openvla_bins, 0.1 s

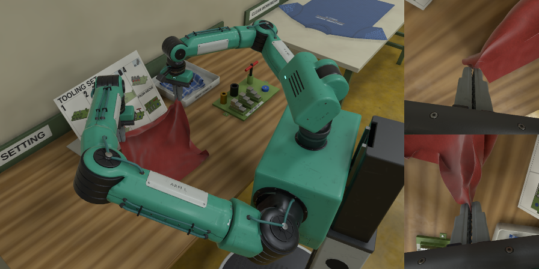R -91 -144 1337, 1 72 69, -93 -25 27, 3. L -272 10 1171, 1 72 69, 100 -4 4, 2. Base. Camera 1023, -1 -72 -69

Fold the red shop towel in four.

119 129 140 128 128 128 13 117 128 141 128 128 128 3 128 128 128
